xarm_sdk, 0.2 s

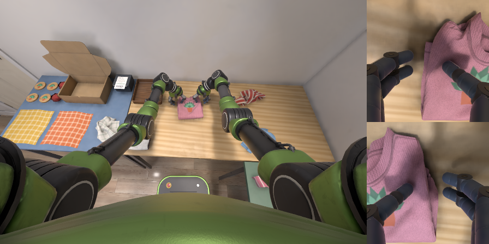R 684 -125 30, 0 7 -100, 7 -100 -6, 40, tips 0 -29 145, 12 28 147, -12 28 147. L 674 41 30, 0 -7 -100, 7 -100 7, 39, tips 0 29 146, 12 -28 147, -12 -28 146. Base. Head 0 63. Camera 100 0 852, 45 0 -89, 0 -100 0
right.set_servo_cartesian([684.4, -124.5, 30.5, -176.3, -0.3, 3.9])
right.set_gripper_position(269)
right.move_thumb(0.0, -29.0, 145.1)
right.move_index(11.5, 27.8, 146.6)
right.move_middle(-11.5, 28.0, 146.6)
left.set_servo_cartesian([674.3, 41.4, 29.8, 176.1, 0.4, 4.0])
left.set_gripper_position(266)
left.move_thumb(0.0, 28.8, 145.6)
left.move_index(11.5, -27.6, 146.7)
left.move_middle(-11.5, -27.9, 146.3)
base.move(0.0, 0.0, 0.0)
head.move(0.0, 63.0)

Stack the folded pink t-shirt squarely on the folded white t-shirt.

right.set_servo_cartesian([684.1, -124.6, 27.0, -176.3, -0.3, 3.9])
right.move_thumb(0.0, -29.1, 145.1)
right.move_index(11.5, 27.9, 146.5)
right.move_middle(-11.5, 28.1, 146.5)
left.set_servo_cartesian([674.8, 41.2, 26.1, 176.1, 0.3, 4.0])
left.move_index(11.5, -27.7, 146.6)
left.move_middle(-11.5, -28.0, 146.3)
